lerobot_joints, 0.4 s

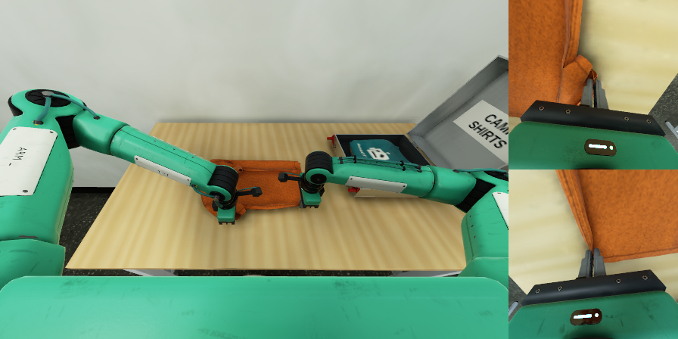R joints 68 48 -87 125 70 -88 -12, 437 -179 16, 0 -1 -100, 100 -1 0, 4. L joints 95 27 -119 128 -104 67 12, 383 81 17, 0 0 -100, -100 0 0, 4. Torso joints 597. Base. Head 0 50. Camera 132 -1 583, 64 0 -77, 0 -100 0
{"right_j1.pos": 67.9, "right_j2.pos": 47.8, "right_j3.pos": -87.3, "right_j4.pos": 124.8, "right_j5.pos": 69.8, "right_j6.pos": -87.6, "right_j7.pos": -12.5, "right_grip.pos": 4, "left_j1.pos": 94.8, "left_j2.pos": 27.0, "left_j3.pos": -118.5, "left_j4.pos": 127.8, "left_j5.pos": -103.5, "left_j6.pos": 66.6, "left_j7.pos": 12.5, "left_grip.pos": 4, "t1.pos": 596.7, "forward.pos": 0.0, "left.pos": 0.0, "turn_left.pos": 0.0, "pan.pos": 0.1, "tilt.pos": 50.1}

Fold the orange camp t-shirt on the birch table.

{"right_j1.pos": 69.4, "right_j2.pos": 47.0, "right_j3.pos": -86.0, "right_j4.pos": 123.0, "right_j5.pos": 74.3, "right_j6.pos": -89.6, "right_j7.pos": -13.6, "right_grip.pos": 6, "left_j1.pos": 98.2, "left_j2.pos": 29.7, "left_j3.pos": -115.7, "left_j4.pos": 128.3, "left_j5.pos": -95.4, "left_j6.pos": 68.5, "left_j7.pos": 7.5, "left_grip.pos": 6, "t1.pos": 596.8, "forward.pos": 0.0, "left.pos": 0.0, "turn_left.pos": 0.0, "pan.pos": 0.1, "tilt.pos": 50.1}
